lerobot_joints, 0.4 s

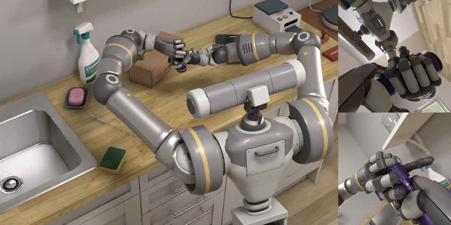R joints 129 29 -121 95 53 37 123, 593 93 257, -54 83 -13, 80 55 24, 0, tips -2 49 92, 15 33 77, 5 33 62, -7 22 58, -14 24 65. L joints 132 34 -117 74 17 81 1, 630 25 297, 20 -97 -17, 98 21 -4, 55, tips 12 -5 104, 20 -73 105, 5 -73 105, -9 -34 56, -18 -33 50. Torso joints 196. Camera -750 573 1335, 70 -24 -67, -34 -94 -1
{"right_j1.pos": 129.2, "right_j2.pos": 29.5, "right_j3.pos": -121.2, "right_j4.pos": 95.3, "right_j5.pos": 52.9, "right_j6.pos": 37.4, "right_j7.pos": 122.8, "right_grip.pos": 0, "right_thumb_x.pos": -2.0, "right_thumb_y.pos": 49.1, "right_thumb_z.pos": 91.5, "right_index_x.pos": 15.2, "right_index_y.pos": 32.6, "right_index_z.pos": 76.8, "right_middle_x.pos": 5.3, "right_middle_y.pos": 33.0, "right_middle_z.pos": 62.1, "right_ring_x.pos": -6.8, "right_ring_y.pos": 22.3, "right_ring_z.pos": 58.4, "right_little_x.pos": -14.5, "right_little_y.pos": 24.3, "right_little_z.pos": 65.2, "left_j1.pos": 132.2, "left_j2.pos": 34.0, "left_j3.pos": -117.1, "left_j4.pos": 73.5, "left_j5.pos": 16.8, "left_j6.pos": 81.4, "left_j7.pos": 1.4, "left_grip.pos": 68, "left_thumb_x.pos": 12.1, "left_thumb_y.pos": -5.3, "left_thumb_z.pos": 104.3, "left_index_x.pos": 19.9, "left_index_y.pos": -73.5, "left_index_z.pos": 105.4, "left_middle_x.pos": 5.0, "left_middle_y.pos": -72.7, "left_middle_z.pos": 105.4, "left_ring_x.pos": -8.5, "left_ring_y.pos": -34.0, "left_ring_z.pos": 56.1, "left_little_x.pos": -18.0, "left_little_y.pos": -32.8, "left_little_z.pos": 50.0, "t1.pos": 195.7}

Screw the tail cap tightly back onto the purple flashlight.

{"right_j1.pos": 129.1, "right_j2.pos": 29.4, "right_j3.pos": -121.3, "right_j4.pos": 95.1, "right_j5.pos": 52.8, "right_j6.pos": 37.5, "right_j7.pos": 122.8, "right_grip.pos": 0, "right_thumb_x.pos": 6.1, "right_thumb_y.pos": 76.0, "right_thumb_z.pos": 69.6, "right_index_x.pos": 14.4, "right_index_y.pos": 31.1, "right_index_z.pos": 75.4, "right_middle_x.pos": 5.6, "right_middle_y.pos": 27.8, "right_middle_z.pos": 58.3, "right_ring_x.pos": -8.0, "right_ring_y.pos": 22.8, "right_ring_z.pos": 52.5, "right_little_x.pos": -12.8, "right_little_y.pos": 22.7, "right_little_z.pos": 59.3, "left_j1.pos": 143.3, "left_j2.pos": 34.0, "left_j3.pos": -124.9, "left_j4.pos": 77.9, "left_j5.pos": 7.4, "left_j6.pos": 74.1, "left_j7.pos": 26.1, "left_grip.pos": 68, "left_thumb_x.pos": 12.8, "left_thumb_y.pos": -4.7, "left_thumb_z.pos": 104.4, "left_index_x.pos": 20.0, "left_index_y.pos": -74.2, "left_index_z.pos": 105.5, "left_middle_x.pos": 5.1, "left_middle_y.pos": -72.5, "left_middle_z.pos": 105.4, "left_ring_x.pos": -8.5, "left_ring_y.pos": -33.9, "left_ring_z.pos": 55.3, "left_little_x.pos": -17.7, "left_little_y.pos": -32.9, "left_little_z.pos": 50.8, "t1.pos": 196.8}
